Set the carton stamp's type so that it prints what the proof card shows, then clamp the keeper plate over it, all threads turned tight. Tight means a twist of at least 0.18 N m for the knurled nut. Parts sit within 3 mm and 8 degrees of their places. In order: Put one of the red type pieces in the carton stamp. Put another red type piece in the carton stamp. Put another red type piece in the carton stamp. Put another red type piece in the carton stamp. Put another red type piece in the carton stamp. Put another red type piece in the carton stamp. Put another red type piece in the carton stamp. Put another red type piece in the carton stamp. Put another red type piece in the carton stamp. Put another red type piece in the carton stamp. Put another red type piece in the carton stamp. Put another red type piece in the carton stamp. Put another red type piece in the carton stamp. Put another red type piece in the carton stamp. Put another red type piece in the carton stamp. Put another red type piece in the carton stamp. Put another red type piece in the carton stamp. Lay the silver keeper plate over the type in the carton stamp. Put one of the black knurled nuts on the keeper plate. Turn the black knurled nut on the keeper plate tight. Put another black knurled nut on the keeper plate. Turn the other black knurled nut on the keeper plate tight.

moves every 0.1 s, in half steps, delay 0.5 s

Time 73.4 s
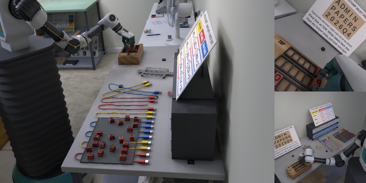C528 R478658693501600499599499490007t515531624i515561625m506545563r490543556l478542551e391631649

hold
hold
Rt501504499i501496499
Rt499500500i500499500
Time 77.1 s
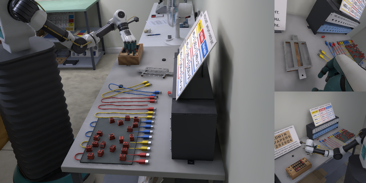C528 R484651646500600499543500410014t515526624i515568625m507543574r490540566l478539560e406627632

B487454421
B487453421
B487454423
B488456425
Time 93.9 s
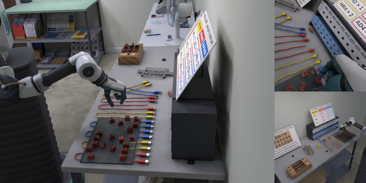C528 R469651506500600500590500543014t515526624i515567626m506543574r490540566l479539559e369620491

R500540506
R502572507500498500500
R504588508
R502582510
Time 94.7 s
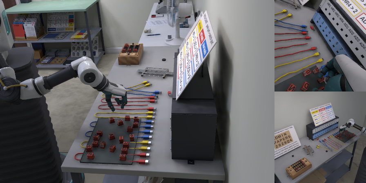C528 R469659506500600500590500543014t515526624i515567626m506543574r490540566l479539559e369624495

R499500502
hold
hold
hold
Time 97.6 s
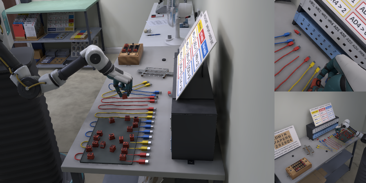C528 R477651526500600500600500501006t515530625i516560626m506544565r490541558l479540552e378632518

R512496544498526499500
R503496521498512499500
hold
hold
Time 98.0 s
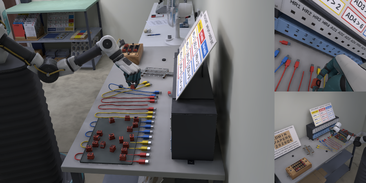C528 R487651550500600501585501447007t515530625i516560626m506545563r490542557l478541551e390625557

hold
hold
hold
R497498500
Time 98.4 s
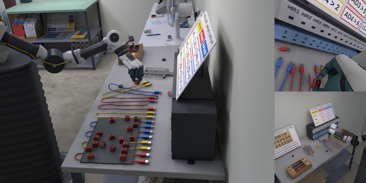C528 R490650556500600500578500437007t515530625i516560626m506545563r490543556l478542551e392621563

R497500500
hold
hold
Rt502510497
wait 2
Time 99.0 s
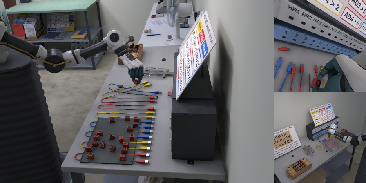C528 R490651556500600499578499437007t515530625i516560626m506545563r490543556l478542551e392621563

B502503506
B507509517
R498496506500500500500 B512517531
B517525545
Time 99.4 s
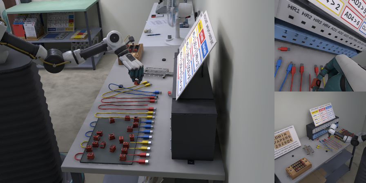C528 R490651556500600499578500437007t515531624i516560626m506545563r490543556l478542551e392621563

R501498511 B521531556
B524536564
B525539570
B526540574
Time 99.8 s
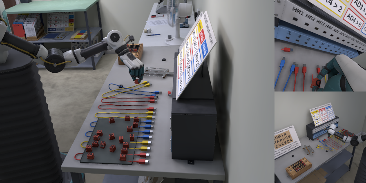C528 R491651563500600500580500440007t516531624i516560626m506545563r490543556l478542551e395621571

B525539572
B524538568
B523535562
B519529553
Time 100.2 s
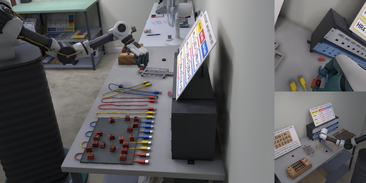C528 R498651605500600500588500452007t516531624i516560626m506545563r490543556l478542551e401621594

B515522542
B511515528
B505507513
hold
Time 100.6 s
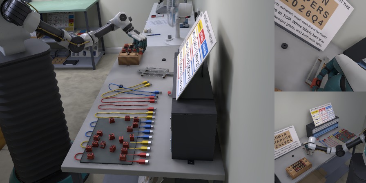C528 R496651663500600500596500473007t516531624i516560626m506545563r490543556l478542551e403621631

hold
hold
hold
hold
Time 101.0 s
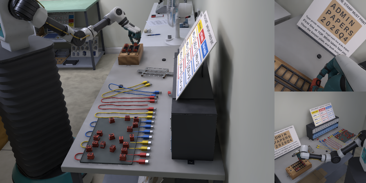C528 R488651697500600499599499485007t516531624i516560626m506545563r490543556l478542551e401622653

hold
hold
hold
R498512496
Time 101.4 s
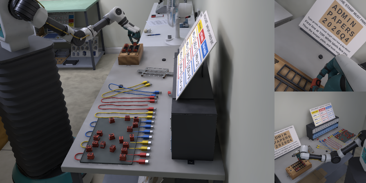C528 R488651697500600500599500486007t516531624i516560626m506545563r490543556l478542551e401621654

R498528493497502500500
R500534494
R498526499
R497514500
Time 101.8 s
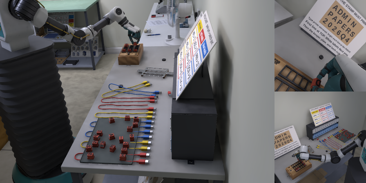C528 R488651698500600500599500486007t516531624i516560626m506545563r490543556l478542551e400621654

hold
hold
Ri500491498
hold
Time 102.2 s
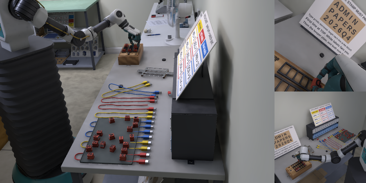C528 R488656697500600499599500485007t516531624i516560626m506545563r490543556l478542551e400622654

hold
hold
R497494500
hold
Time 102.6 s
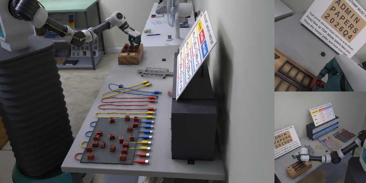C528 R488658697500600499599500485007t516531624i516560626m506545563r490543556l478542551e400623653

hold
Ri502490497
hold
hold
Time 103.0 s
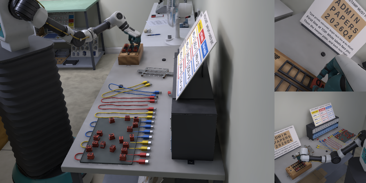C528 R488658697500600499599500485007t516531624i515561626m506545563r490543556l478542551e400623653

R497498500501496493500
R496500499502490488500
R493504499
R494504500501496496500
R497506500
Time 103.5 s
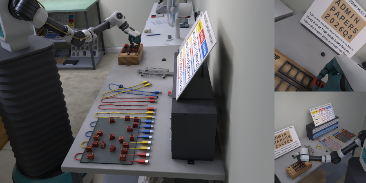C528 R488658697500600499599500485007t516531624i516561626m506545563r490543556l478542551e400623653

R499506502
hold
R497498500
hold
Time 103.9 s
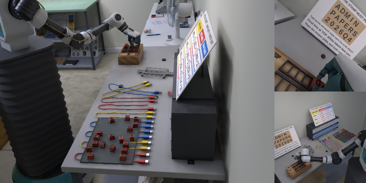C528 R488659697505600499599495490007t516531624i516561626m506545563r490543556l478542551e398626652

Rt500509498i501490497
hold
Rt500505499i501495498
Rt501500500i501500500
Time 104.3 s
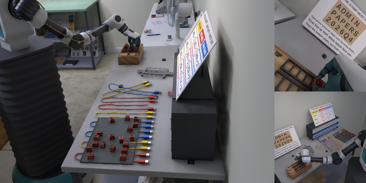C528 R488660697506600500599494490007t516531624i516561626m506545563r490543556l478542551e397626651

Rt500498500i500502500
Rt500496500i499504500
Rt500495500i499507500m500500502r500499502l500499501
Ri499506500m500497504r500497503l501498505
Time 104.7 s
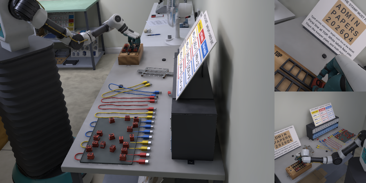C528 R488660697506600500599494490007t516531624i516561626m506545563r490543556l478542551e397626651

Rt499500500i500502499m500499507r500498506l500499504
Rm500500504r500499504l501498504
R498478499m500500503r500500503l501499504
R497446497m500500502r500500502l501499504
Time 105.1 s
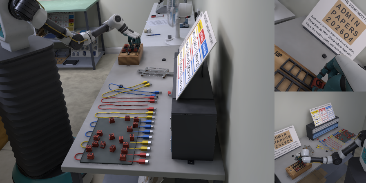C528 R488660697506600500599494490011t516528624i516563626m506545563r490543556l478542551e397626651

R500436479500490500500m500500502r500500502
R502458452499476502500m500500502r500500502
R505482413499458504500m500500502r500500502l500500501
R510492383499442504500m500500502r500500502
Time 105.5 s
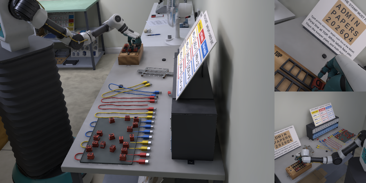C528 R488660697506600500599494490014t515526624i515568625m506543569r490540561l478540555e397626651

R511496366500434503500m500500502
R510496367500432503500m500501502
R506494377499436504500
R507494383497438503500
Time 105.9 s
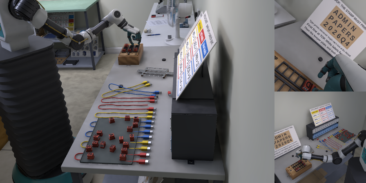C528 R488651691505600500600495501014t515526624i515568625m507543571r490540564l479539559e399630644

R507494389499442504500
R505494410500454503500
R503494434500468503500
R500496466500482503500
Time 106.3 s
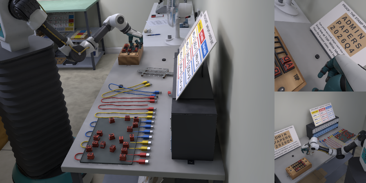C528 R491651668503600501592497539014t515527624i515568625m507543573r490540566l479539560e406635618

hold
hold
hold
hold
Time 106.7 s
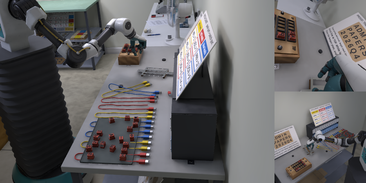C528 R492651645501600500568499574014t515527624i515568625m507544574r490540566l479539560e415622578

hold
hold
B499498498
B496495494
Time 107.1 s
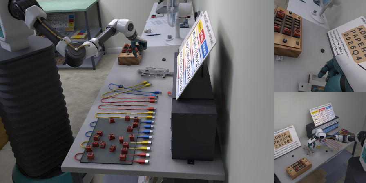C528 R492650642500600500563500577014t515527624i515568625m507544574r490540566l479539560e415620575

B492491488
B489486483
B486482478
B484479474
B481477470
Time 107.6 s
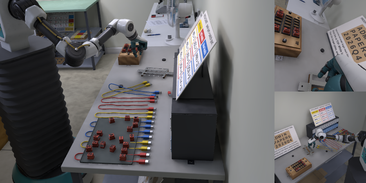C528 R492650641499600500564500577014t515527624i515568625m507544574r490540566l479539560e415620573

R497496503 B478474467
B476472464
B475470461
B474468459
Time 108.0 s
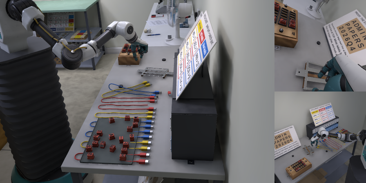C528 R493651622499600500568500573014t515527624i515568625m507544574r490540566l479539560e412619558

B473467458
B472467458
B472467457
B473468459
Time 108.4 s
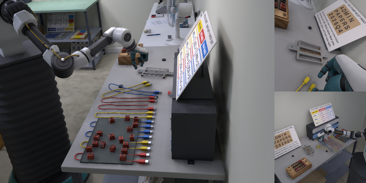C528 R492651590499600500576500566014t515527624i515568625m507544574r490540566l479539560e404620533

B474469460
B475470462
B477472464
B480475468
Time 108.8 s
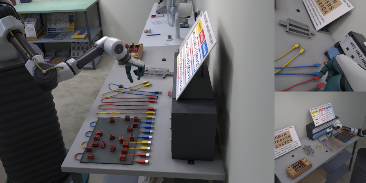C528 R487651555499600500582500557014t515527624i515568625m507544574r490540566l479539560e394620512

B482478471
B484481475
B487484480
B490487485
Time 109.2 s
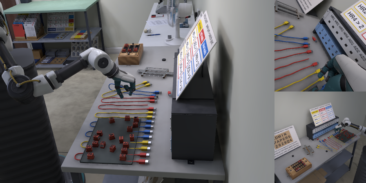C528 R476651518500600500589500546014t515527624i515568625m507544574r490540566l479539560e380620487

B494492490
B497496495
hold
hold
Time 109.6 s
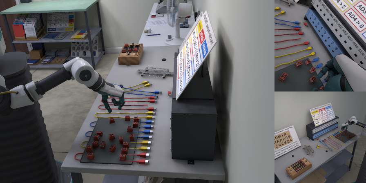C528 R466651492500600501593500538014t515527624i515568625m507544574r490540566l479539560e367620470

hold
hold
hold
hold
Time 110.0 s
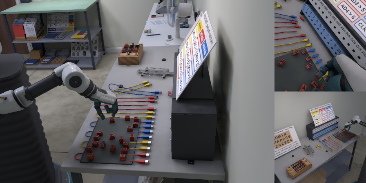C528 R461650482500600501594500535014t515527624i515568625m507544574r490540566l479539560e362620464

hold
hold
R499516502
R499542502
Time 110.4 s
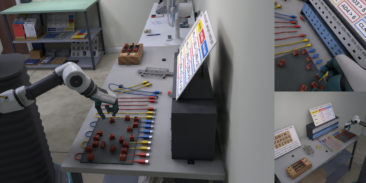C528 R462651483500600500594500535014t515527624i515568625m507544574r490540566l479539560e362620464

R499572502
R500588503
R500582503
R499562504498500499500
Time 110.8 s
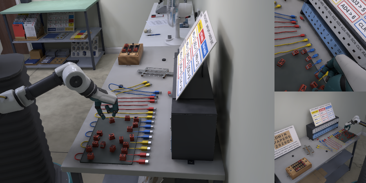C528 R462651482500600500594500535014t515527624i515568625m507544574r490540566l479539560e362620464

R499538502
R496524502
R497510500
hold
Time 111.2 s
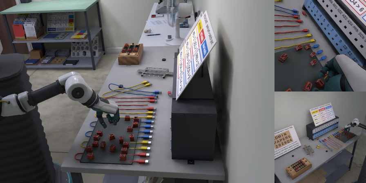C528 R462666482499600501594500535014t515527624i515568625m507544574r490540566l479539560e360627470

hold
hold
Rt500505500i500496500
hold
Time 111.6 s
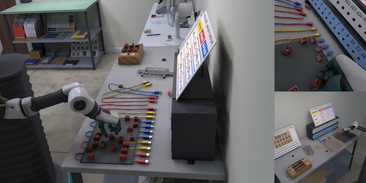C528 R462674483500600500594500535014t515527624i515568625m507544574r490540566l479539560e360629473

Rt500505500i500496500
Rt500505500i500496500
Rt500500499i500498500
Rt500504499i500496499
Rt501508497i501492497m500500497r500500497l501500498
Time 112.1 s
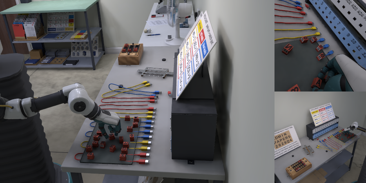C528 R462674482500600500594500535009t515530625i516565625m507544574r490540566l479539560e360629473

Rt501509498
R499484502t501509498m500500497r500500497l501501497
R499460502m500500497r500500497l501500497
R500426506500504500500m500500497l501500497
R501396511500510500500i501492498m500500497r500500497
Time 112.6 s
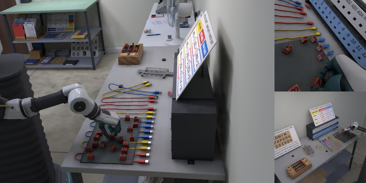C528 R462674482500600500594500535007t515531624i515563625m507544574r490540566l479539560e360629473

R505394525500526500500m500500497r500501497l500500498
R511418543500548500500
R515454560500566500500m500500497r500501498l500501498
R520480569500576500500
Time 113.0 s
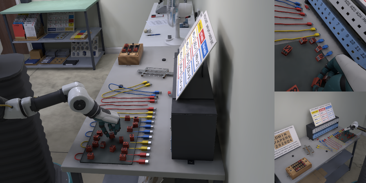C528 R462672482500600500594500535006t515533624i515563625m507544570r490540562l479539556e360628472

R521494575500580500500m500500497r500501498
R519498576499584502500m500501498l500501499
R519498576499584502500
R518498575499582502500t500508498r499501499
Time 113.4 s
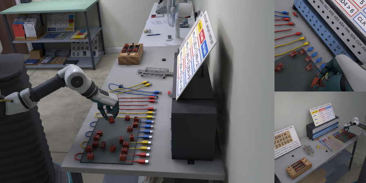C528 R463653487500600500599500517006t515533624i515563625m507544567r490540559l479539554e363627473

R514498564499570502500
R510496547497550500500
R505496528497528500500
R500498513r500501500l500501499
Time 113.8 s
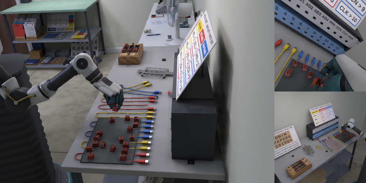C528 R467651500500600501593500463006t515533624i515563625m507544563r490541557l479540552e372637504

hold
R496496502500500500500
R497496503
hold
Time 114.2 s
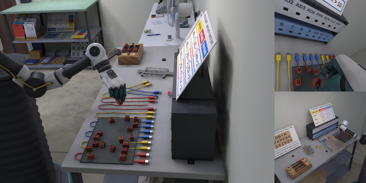C528 R471651513500600501565500424006t515533624i515563625m507545563r490542556l478541551e380632527

B502502505
B507505515
B513509526
B518513537
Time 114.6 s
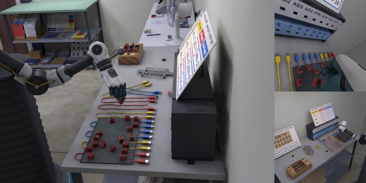C528 R471651514500600500561500420006t515533624i515563625m507545563r490543556l478542551e381631529

B523518548
B527521557
B529524564
B532526570
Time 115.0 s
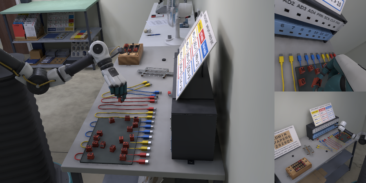C528 R472650518500600500562500422006t515533624i515563625m507545563r490543556l478542551e383631532

B534528575
B535529578
B535529578
B535529577
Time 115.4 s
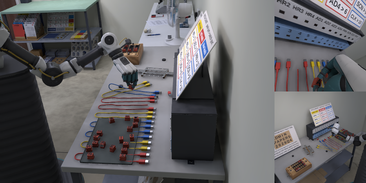C528 R486651557500600500574500433006t515533624i515563625m507545563r490543556l478542551e396631559

B534528574
B532526570
B529523563
B525520555
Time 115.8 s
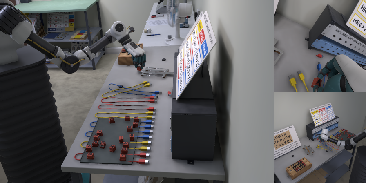C528 R494651612500600500587500452006t515533624i515563625m507545563r490543556l478542551e406631594

B521517546
B517513536
B512509525
B506504513
